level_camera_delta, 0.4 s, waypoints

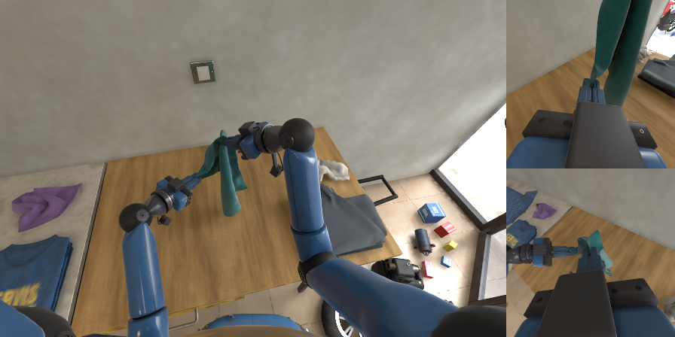R -62 456 452, -69 56 47, 56 -1 83, 3. L -186 602 432, 47 36 80, 81 19 -56, 6. Base. Head 0 52. Camera 1652, 0 78 62, 100 0 0

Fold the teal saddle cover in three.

R508510501499495499502 L489487493493504515494 B500500500 E499500
